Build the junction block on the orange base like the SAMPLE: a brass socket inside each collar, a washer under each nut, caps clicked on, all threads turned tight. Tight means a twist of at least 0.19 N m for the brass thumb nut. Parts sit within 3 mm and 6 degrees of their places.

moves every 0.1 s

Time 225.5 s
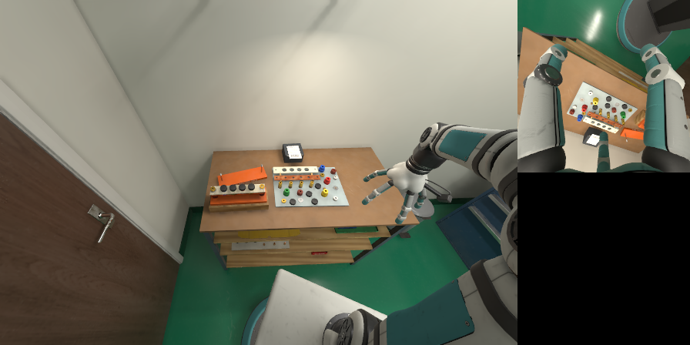C549 R611638343500600500408500539158t500410647i585472647m553573647r447573647l415472647e564535263

R500499499
B504502500
B513506500
B525511500
B535516500
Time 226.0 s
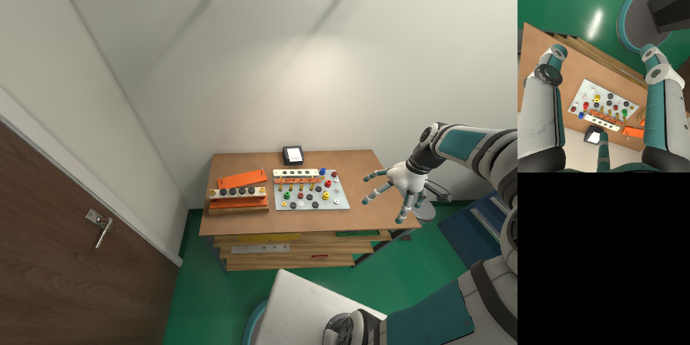C549 R611638344500600500408500539158t500410647i585472647m553573647r447573647l415472647e564535265

B540519500
B541519500
B537517500
B529513500
B517508500
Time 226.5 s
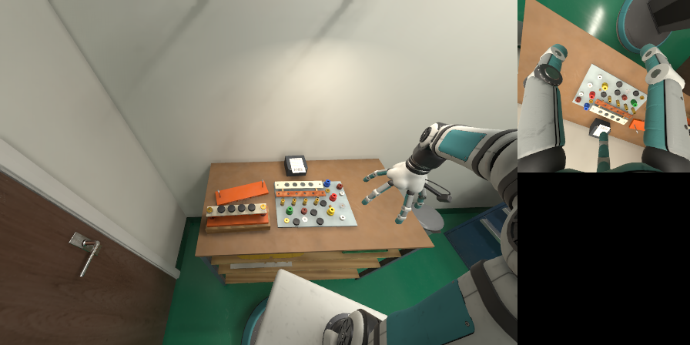C549 R611638343500600499408500539158t500410647i585472647m553573647r447573647l415472647e564535260

R501498495 B506503500
hold
hold
hold
hold
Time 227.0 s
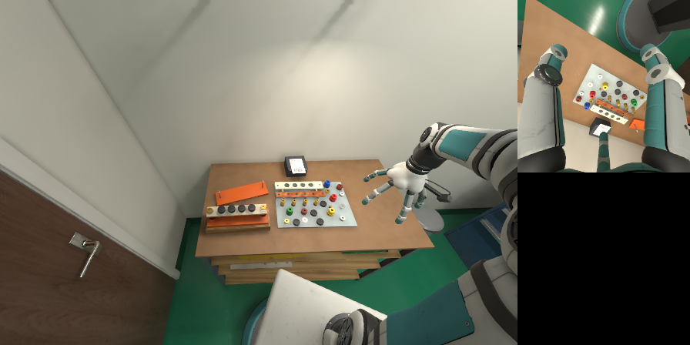C549 R611638344500600500408500539158t500410647i585472647m553573647r447573647l415472647e564535263

hold
hold
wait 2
Ri503499499l497499499
Ri511497495l489497495
Ri514496493l486496493
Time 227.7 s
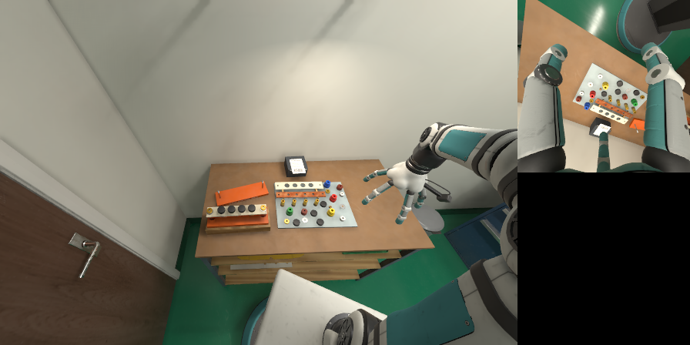C549 R611638343500600500408500539158t500410647i589471645m553573647r447573647l411471645e564535263

Ri522493485l478493485
hold
Ri512496490l488496490
Ri506498495l494498495
hold
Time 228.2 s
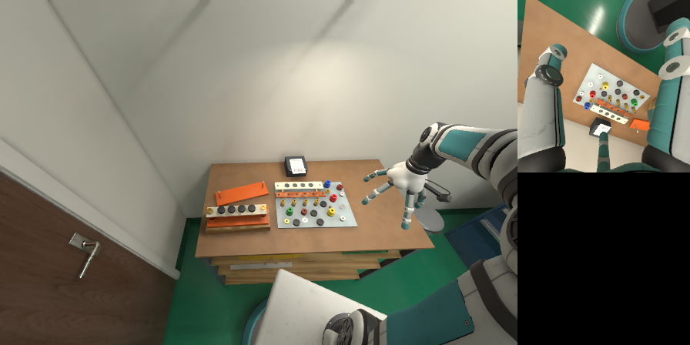C549 R611638343500600500408500539158t500410647i612464630m553573647r447573647l388464630e564535263

Rt500501500
R500498499t500504500m498497500r502497500
R500496500t500507500m496494500r504494500
R501496503t500510500m494492500r506492500
R501498507500499500500t500510500m494491500r506491500
R501500512t500508500m494491500r506491500
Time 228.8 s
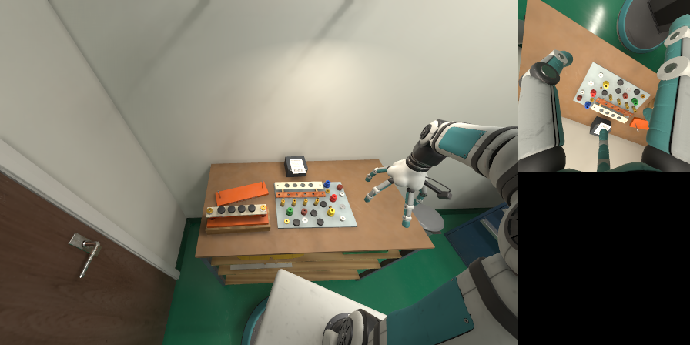C549 R611637345500600500408500538141t500421647i613464629m546564647r454564647l387464629e564536264

R502499516500499500500t500506500m494491500r506491500
R502500519500498500500t500505500m493491500r507491500
R502503523501498500500t500506500m493491500r507491500
R502509527501498500500t500507500m493491500r507491500
R503516529500497500500t500508500m494491500r506491500
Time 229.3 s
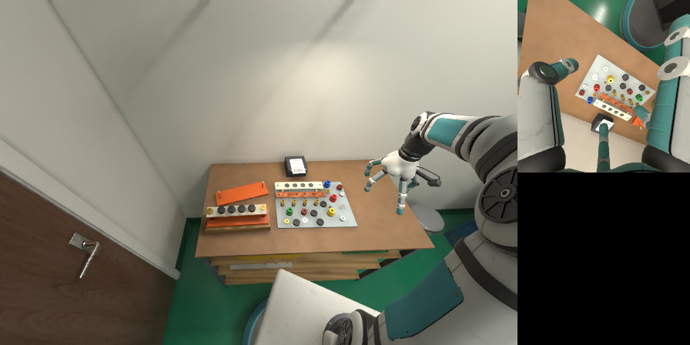C549 R612639358500600500406500535112t500431647i613464629m537550647r463550647l387464629e568539274

R503524530500497500500t500508500m493491500r506491500
R503529530501497500500t500508500m493491500r507491500
R502532530501496500500t500508500m493491500r507491500
R502533530501496500500t500508500m493491500r507491500
R503533531501496500500t500509500m493490500r507490500
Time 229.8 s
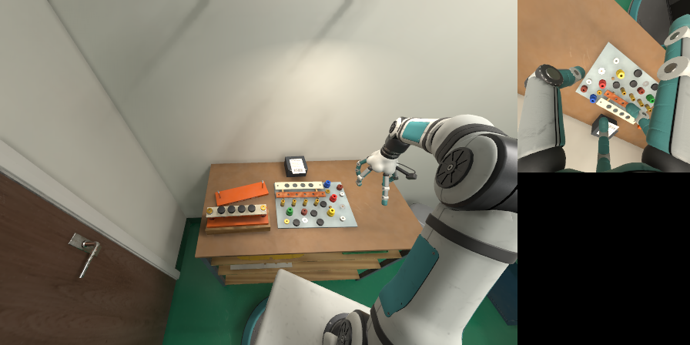C549 R614656375500600499404500529082t500444647i613464629m527537647r473537647l387464629e575550291

R503533531501496500500t500510500m493490500r507490500
R503533530501496500500t500511500m493490500r507490500
R503532530501497500500t500511499m496495499
R503532530501497500500t500511499m496495499r504495499
R502533530501497500500t500511500m497496500r503496500
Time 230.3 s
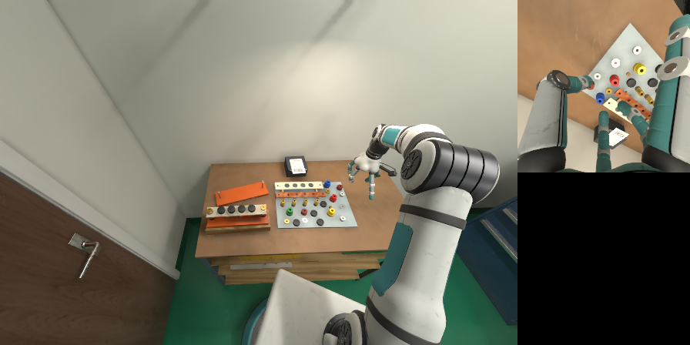C549 R615674393500600499402500522052t500461646i613464629m518526647r482525647l387464629e580566308

R502533528501497499500t500511500
R502533525t500505498i499500501m497495498r504495498l501500501
R502532520501499500500t500501500i500499500m500499500r501499500l500499500
R502532517501498500500t500502501
R502530513t500506498i499500500m497496498r503496498l501500500
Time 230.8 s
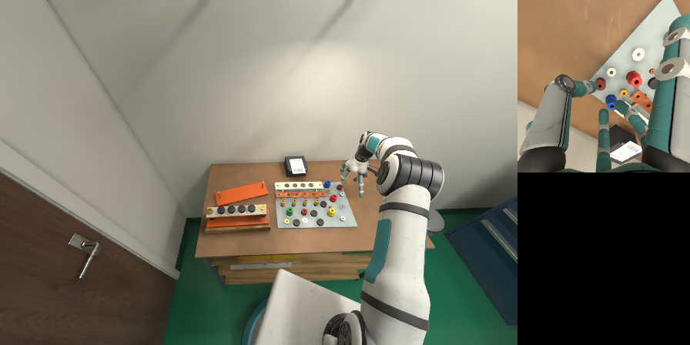C549 R616693406500600500402500518040t500469646i613463629m516522646r485521647l387463629e582587320

R501528509t500500501i500501500m500501500r499501500l500501500
R501520504t500501500
R501512501i501500499l499500499
R501505499t500501500
R500501499
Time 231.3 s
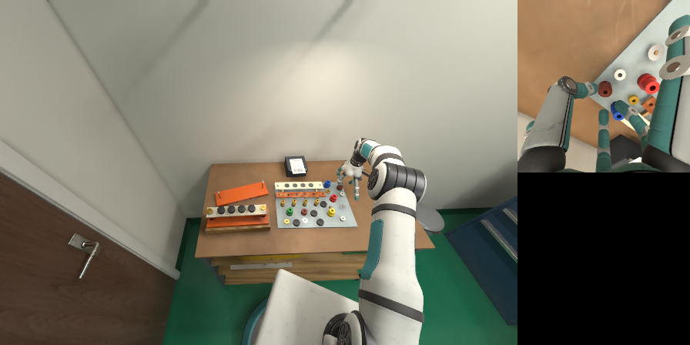C549 R616703409500600500402500517038t500472646i612464629m516522646r484522646l388464629e583596323

hold
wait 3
R501499498
R501498497
hold
hold
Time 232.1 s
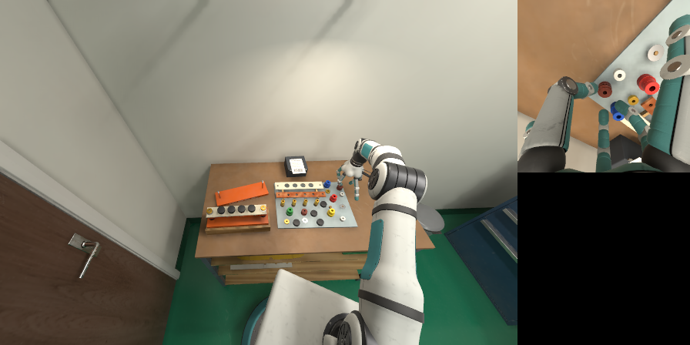C549 R616703409500600500402500518039t500472646i612464629m516522646r484522647l388464629e583595323

hold
R500502498
R499506498
R499513498
R499519499
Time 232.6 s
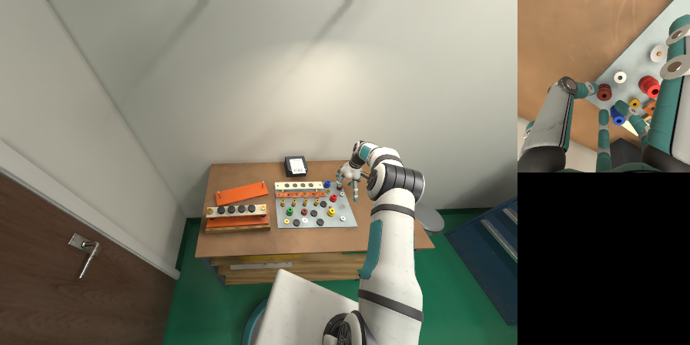C549 R616708409500600500402500518039t500472646i612464629m516522646r484522647l388464629e583597323

R500523499
R500521499
R500515498
R500510497
R501504498
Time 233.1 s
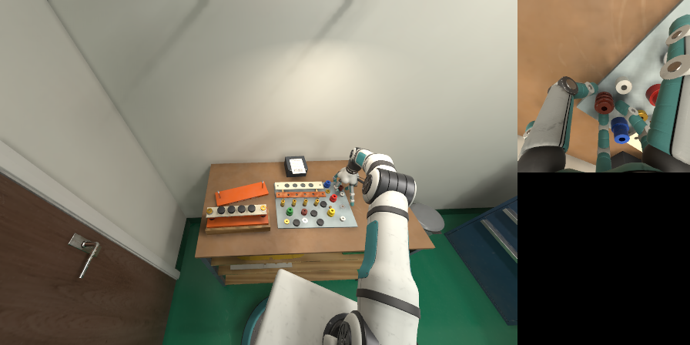C549 R616717409500600500402500518039t500472646i612464629m516522646r483523647l388464629e584604325

hold
hold
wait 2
R502501498
R502503498
R501504498
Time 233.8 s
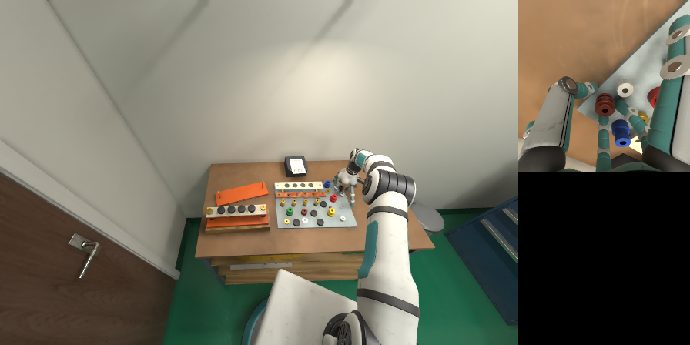C549 R616718408500600500402500518039t500472646i612464629m516522646r483523647l388464629e584605325

R500504499
R501503499
R501504498
R500499499
hold
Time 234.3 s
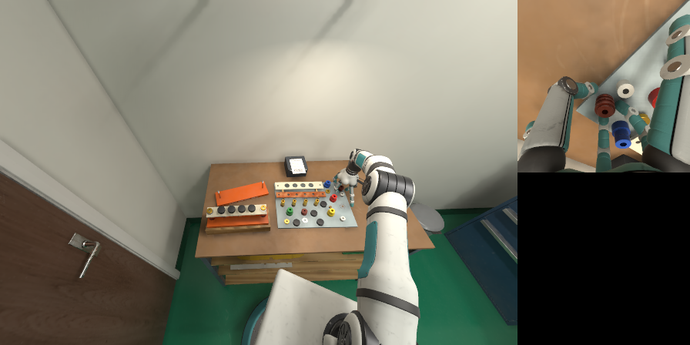C549 R616718409500600500402500517039t500472646i612464629m516522646r484522646l388464629e584606325

R501499499
R501499498
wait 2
Rt500501500m500499500r500499500
Rt500504500m498496500r503496500
Rt500508500m496493500
R500499498t500504500m497496500r503495500
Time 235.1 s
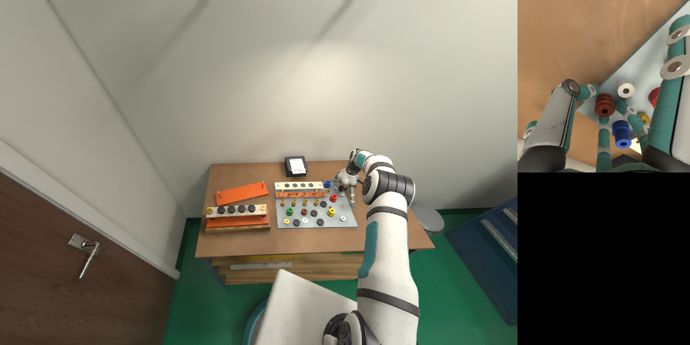C549 R616718409500600500402500517031t500478646i612464629m514519647r485521647l388464629e584605325

Rt500505500m497496500r503495500
Rt500504500m497497500r504495499
Rt500502499m498499499r502497498
R501500498t500506496i497501503m496495496r505494496l503501503
Rt500510494i495502504m494492494r507491494l505502504
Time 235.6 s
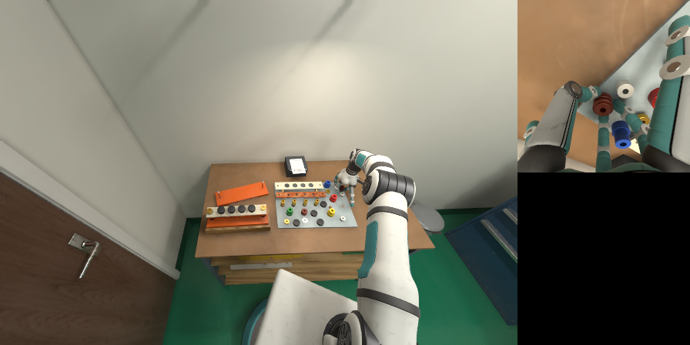C549 R616718408500600500402500518026t500480646i611464630m512516646r486518647l389464630e584605325

Rt500512493i494502505m493491494r507490494l506502505
Rt500511494i494502505m493492495l506502505
R500493499i494502505l506502505
R498486499i494502504l506502504
R491475499i494502504m493493496l506502504
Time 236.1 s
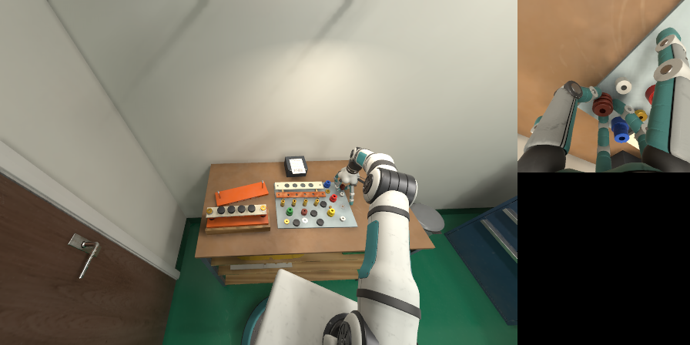C549 R615715408500600500402500518025t500481645i602467638m512516646r486518646l398467638e584603325

R483466499500501500500i494502504r508491495l507502504
R472461499500502500500i493502504l507502504
R462463498500503501500i493502504l506502504
R454471499499505501500i494502504l505501503
R450480499499506500500i495502503l505501503
